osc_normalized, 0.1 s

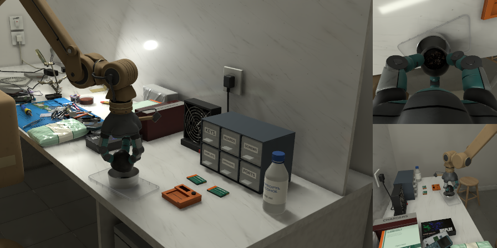R 320 -542 845, 0 1 -100, -68 -73 -1, 48, tips 0 -33 118, 30 17 119, -30 17 119. Camera -198 -1460 1279, 59 74 -32, 78 -62 1

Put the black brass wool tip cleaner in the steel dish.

[0.001, -0.001, -0.010, 0.000, 0.000, 0.000, 0.50, 0.000, 0.000, 0.000, 0.000, 0.000, 0.000, 0.000, 0.000, 0.000]
